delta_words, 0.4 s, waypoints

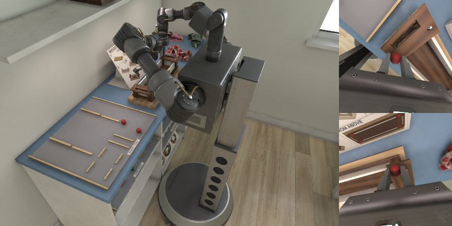R -28 807 1554, 0 100 0, 44 0 90, 28. L -91 809 1129, 0 100 0, -19 0 98, 28. Base. Camera 948, 2 67 74, 100 -3 0

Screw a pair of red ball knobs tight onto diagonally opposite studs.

R up 1 cw 52 close 28 L right 0 cw 52 close 27 B500500500
